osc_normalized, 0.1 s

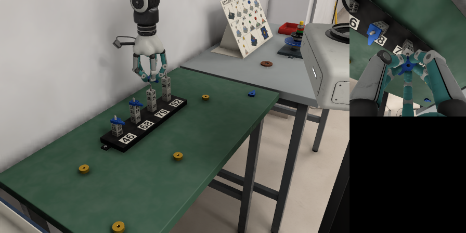R 605 -194 151, 0 0 -100, -63 -77 0, 21, tips 0 -17 146, 17 -6 146, 11 15 146, -11 17 146, -19 -6 146. Base. Camera 295 741 599, 20 -83 -53, -97 -22 -2

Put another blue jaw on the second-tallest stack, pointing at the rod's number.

[-0.002, 0.004, -0.027, 0.001, -0.003, 0.027, 0.92, 0.000, 0.000, 0.000, 0.000, 0.000, 0.000, 0.000, 0.000, 0.000, 0.000, 0.000, 0.000, 0.000, 0.000, 0.000, 0.000, 0.000, 0.000]
